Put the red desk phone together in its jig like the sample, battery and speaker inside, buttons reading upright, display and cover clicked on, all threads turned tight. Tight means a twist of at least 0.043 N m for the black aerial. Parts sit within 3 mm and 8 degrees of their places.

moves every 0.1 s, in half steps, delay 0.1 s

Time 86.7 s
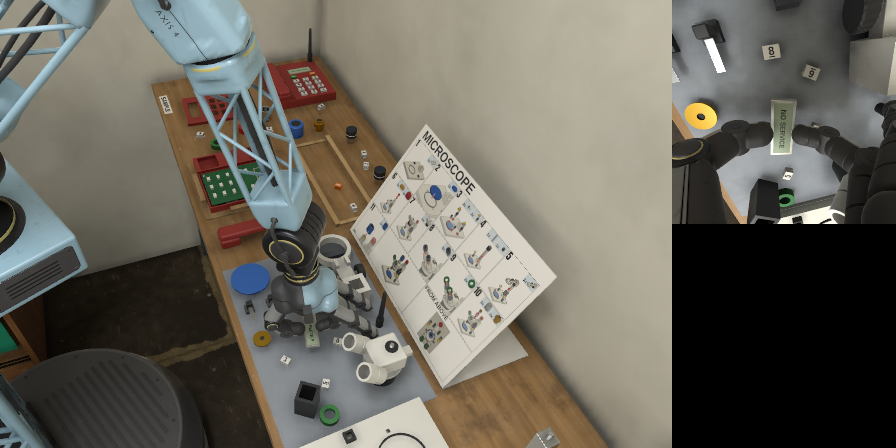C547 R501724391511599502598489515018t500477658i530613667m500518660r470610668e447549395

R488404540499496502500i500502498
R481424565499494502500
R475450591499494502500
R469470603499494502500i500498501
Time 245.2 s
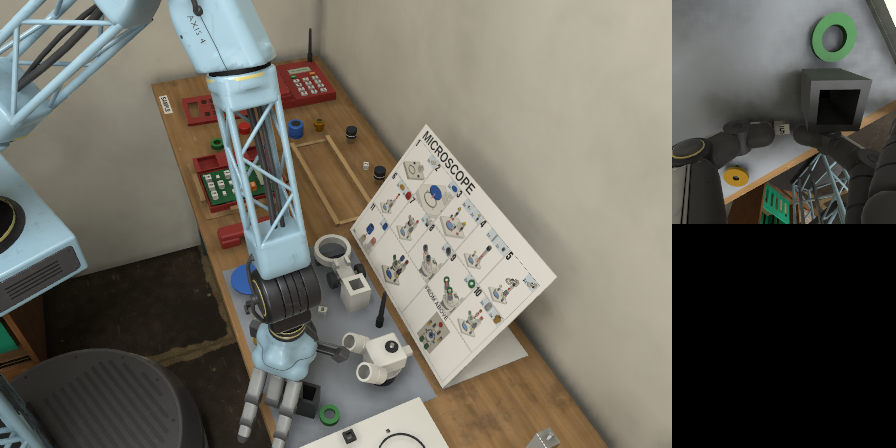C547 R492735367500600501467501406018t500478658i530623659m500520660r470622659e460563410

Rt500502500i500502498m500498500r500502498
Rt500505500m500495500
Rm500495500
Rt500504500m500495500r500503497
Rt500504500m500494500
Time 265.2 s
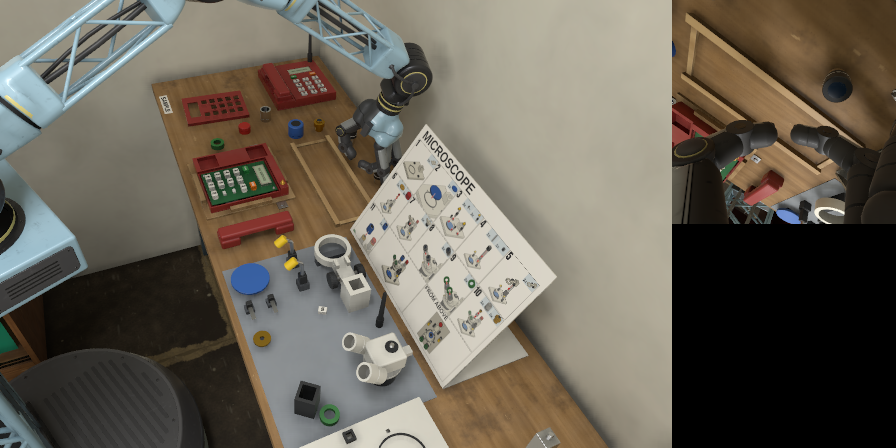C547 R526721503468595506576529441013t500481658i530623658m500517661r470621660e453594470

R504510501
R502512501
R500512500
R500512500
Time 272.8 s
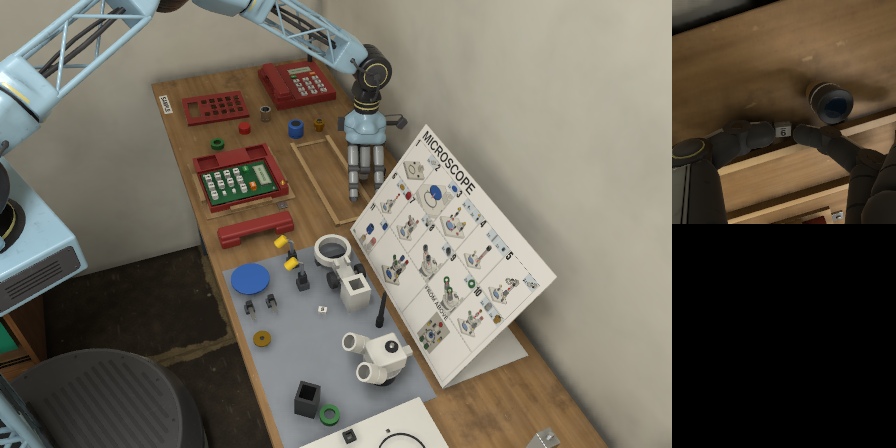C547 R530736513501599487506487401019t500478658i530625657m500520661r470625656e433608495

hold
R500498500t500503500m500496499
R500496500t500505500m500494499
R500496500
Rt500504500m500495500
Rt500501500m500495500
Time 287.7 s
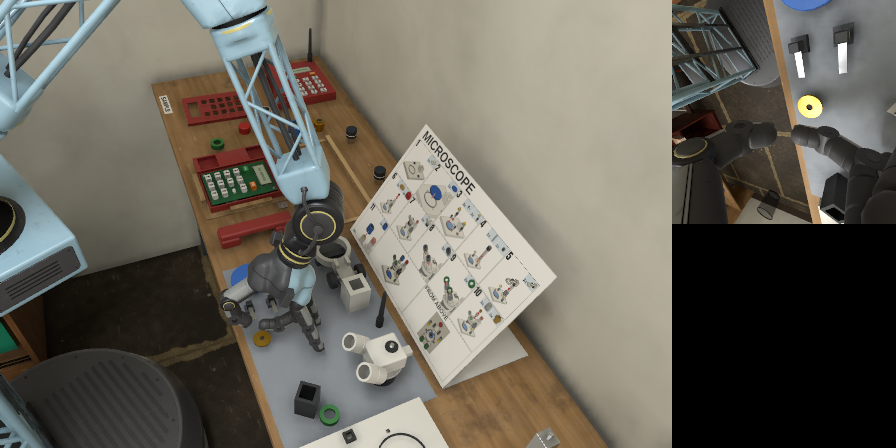C547 R474722386460590481590542509014t500480658i530625656m500517660r470623658e452556421

R481502473
R480502475i500498502
R478504475i500497503
R478504477
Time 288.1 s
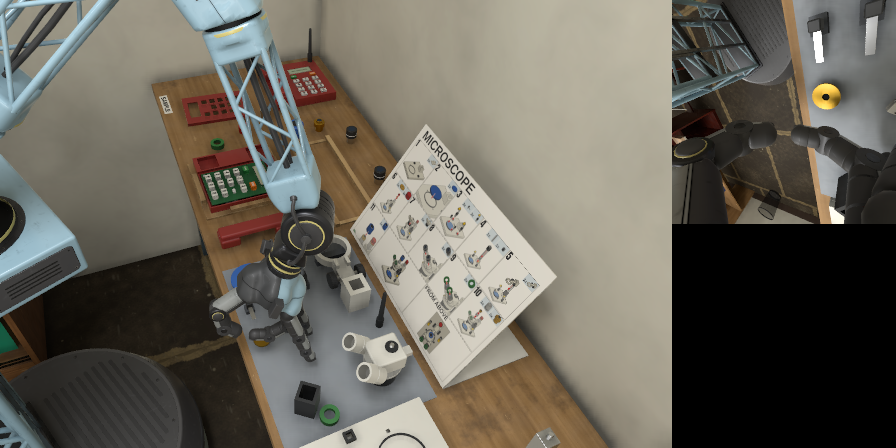C547 R470722380460590481590542509014t500480658i530625657m500517660r470623658e451555418

R476502476
R473502477
R473502477
R473502479
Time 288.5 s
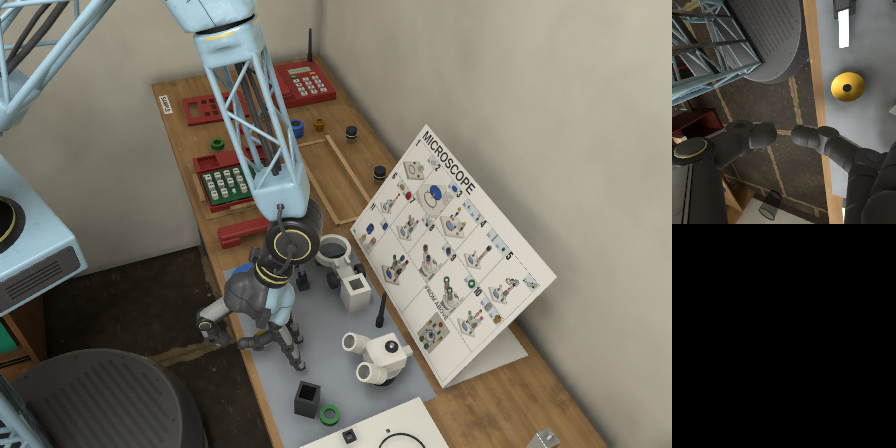C547 R466722376460590481590542509014t500480658i530626656m500517660r470623658e450554415

R472502481i500495504
R472504481
R472504483
R471502485
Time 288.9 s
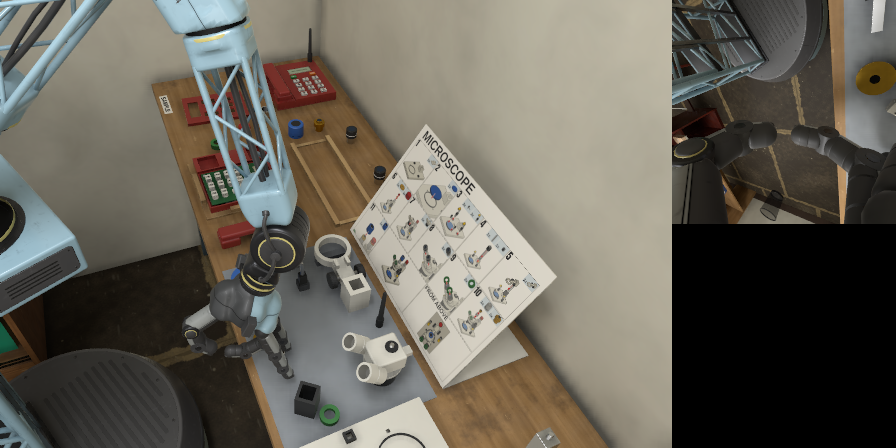C547 R460722372460590481590542509014t500480658i530625657m500517660r470623658e450553413

R472502488i500496504
R476502491i500496504
R481504492
R483504493i500496504
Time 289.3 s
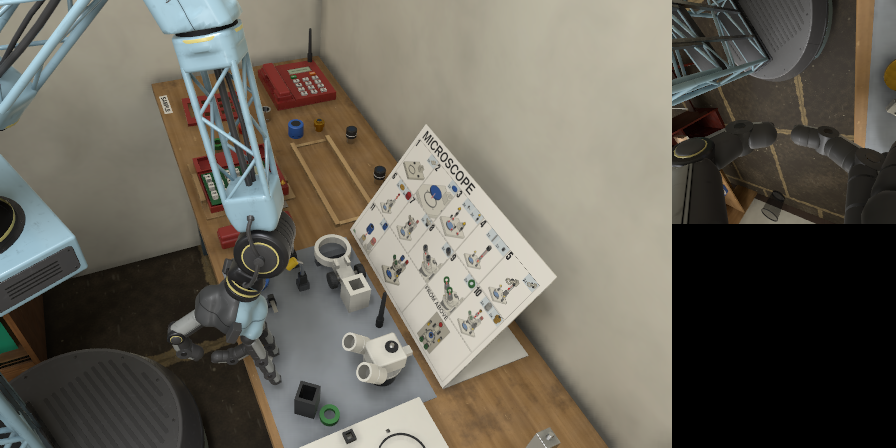C547 R455722370460590481590542509014t500480658i530625657m500517660r470623658e449552412

R485502494i500497502
R489502495i500495504
Ri500497502
Ri500493506
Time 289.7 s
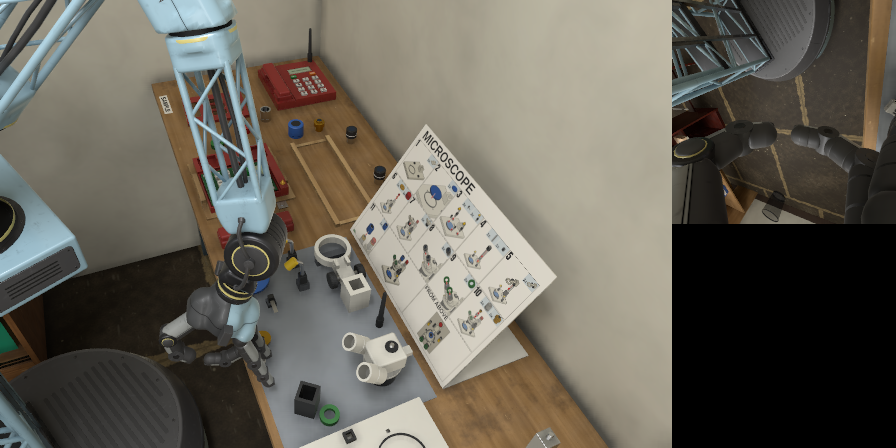C547 R453721368461590482591541509014t500480658i530621660m500517660r470623658e448551412

Ri500502498
Ri500503497
Ri500505495
hold
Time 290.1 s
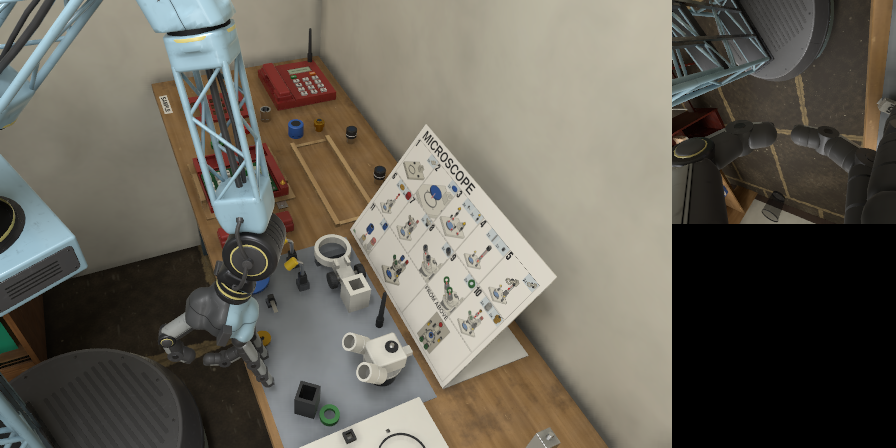C547 R453721368461590482591541509014t500480658i530619662m500517660r470623658e448551411

Ri500505495
Ri500505494
R500498500500500500500t500499500i500505494m500501501
R502480501499500504500t500498500i500505493
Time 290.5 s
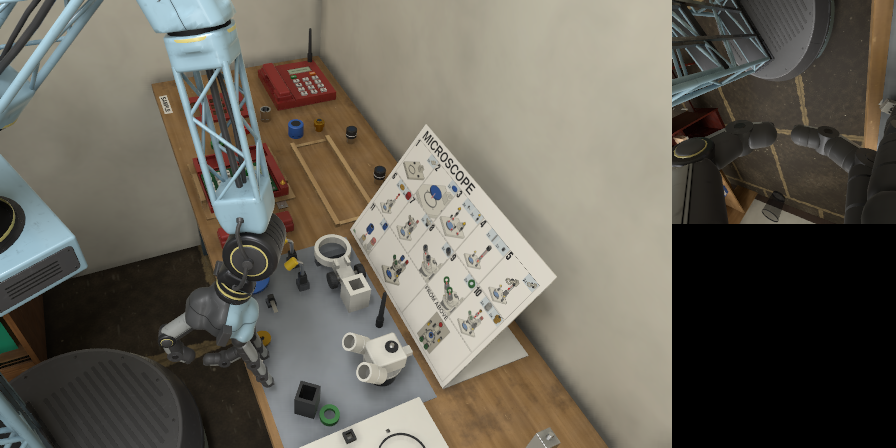C547 R453721368461590482591541509014t500480658i530620661m500517660r470623658e447550411

R505460504499502504500i500506493
R531452514505508491500i500503497m500501500
R558458523512516472500
R579486528516520461500
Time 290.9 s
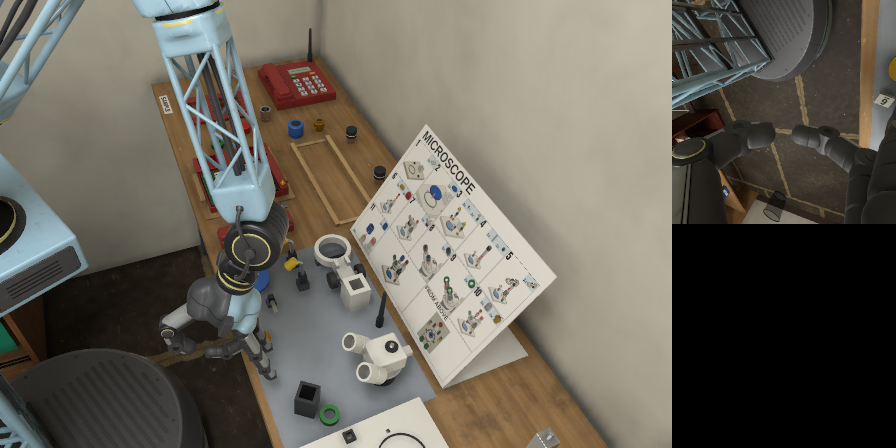C547 R457714370465593485593536507017t500479658i530620661m500518660r470623658e438543408

R586520532515522456500i500503498
R577546529511520462500i500506495r500502498
R558556522509516469500i500505496
R534556512506510479500i500503497
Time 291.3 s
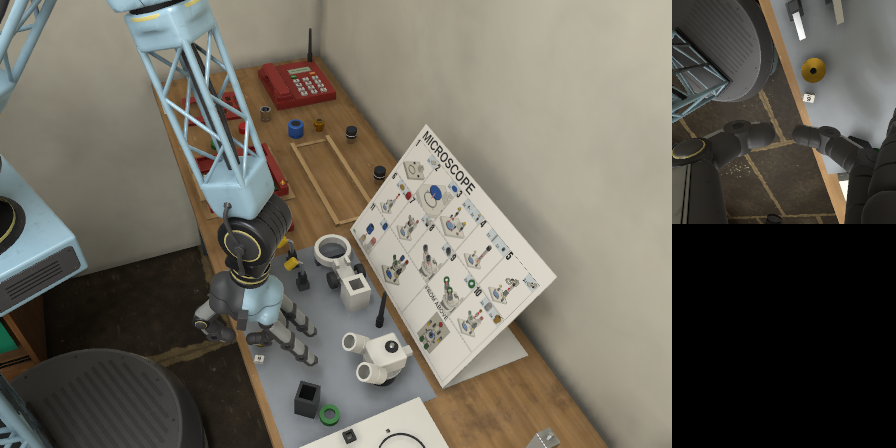C547 R474719377490599497599510495017t500479658i530623659m500519660r470623659e440544399

R513550504
R502532501r500503497
Ri500501499
hold
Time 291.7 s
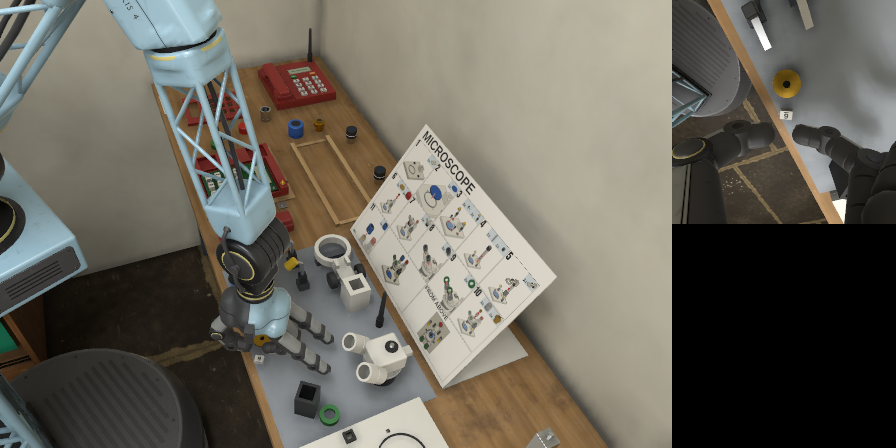C547 R477727378497600499600503492017t500479658i530624657m500519660r470623659e445548394

hold
R502510501501500498500
R501518502501502496500
R501522502501502496500
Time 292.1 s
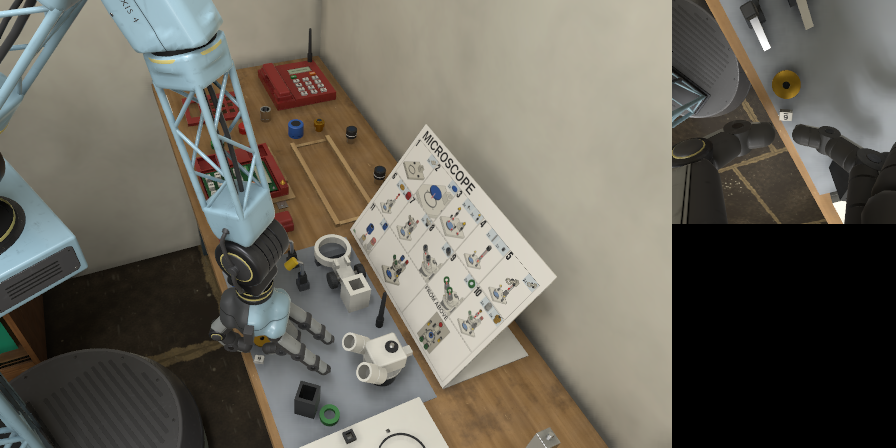C547 R478728378498600500600502492017t500479658i530624657m500519660r470622659e447549392

R501522502501502496500
R502520501
R500518500
R500516500
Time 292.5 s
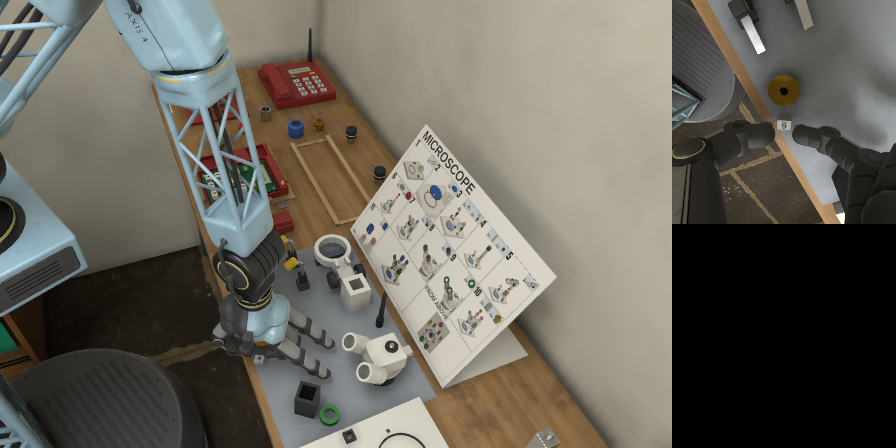C547 R478733378500600500600500490017t500479658i530624657m500519660r470622659e450551389

R500516500
hold
R500504500
hold
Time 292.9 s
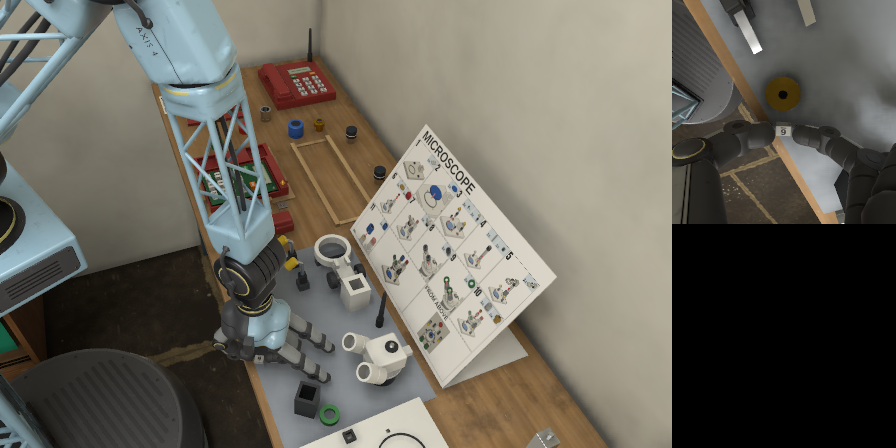C547 R478735378500600500600500490017t500479658i530624657m500519660r470622659e451553388

hold
Rt500502500m500498500r500502498
R499500498t500505500m500495500
Rm500495500
Rt500505500m500495500
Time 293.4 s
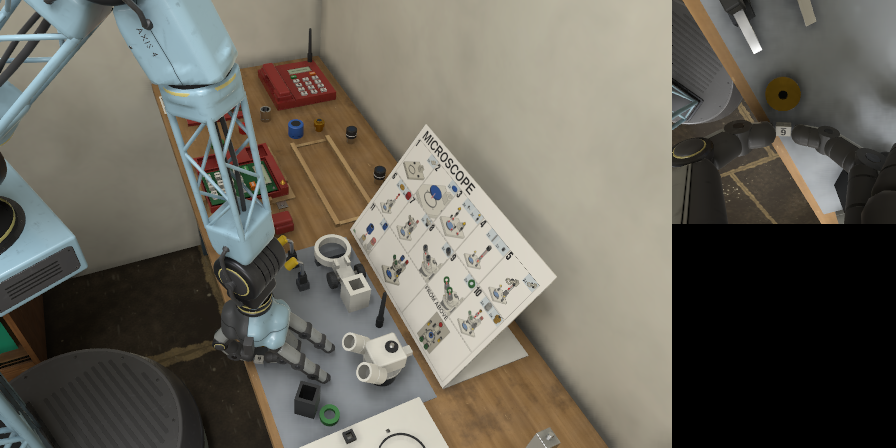C547 R478736378500600500600500490012t500481658i530624657m500516660r470622660e452553388

Rt500501500m500499500
Rt500500499i500498502m500497499r500502498
R500502500i500495504m500497498r500500499
Ri500494505r500499500
R500496500t500501499i500494505
